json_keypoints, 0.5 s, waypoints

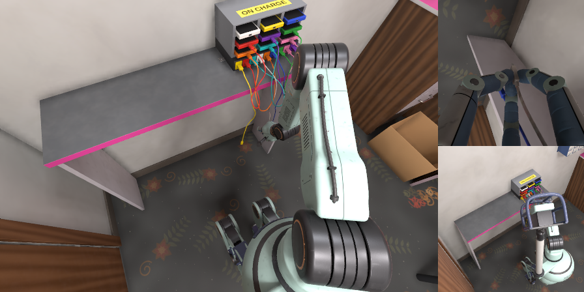R 438 -262 511, 49 -9 -87, 85 -16 50, 3, tips 0 -4 145, 7 12 147, -10 6 147. Base. Head -25 62. Camera 40 183 1389, 43 -20 -88, -42 -91 0
{"arm": {"points": [378.9, -251.8, 615.2, 427.9, -260.3, 505.4, 447.8, -264.0, 517.0], "thumb": [0.0, -3.6, 145.1], "index": [7.2, 11.9, 146.9], "middle": [-9.7, 6.4, 147.4]}, "base": [0.0, 0.0, 0.000], "head": [-0.436, 1.081]}

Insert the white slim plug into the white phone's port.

{"arm": {"points": [342.0, -246.3, 649.1, 385.4, -257.4, 537.2, 404.3, -260.9, 547.0], "thumb": [0.0, 12.8, 134.2], "index": [-5.9, -6.8, 136.6], "middle": [-4.0, 2.0, 144.5]}, "base": [0.2, 0.0, 0.000], "head": [-0.434, 1.079]}
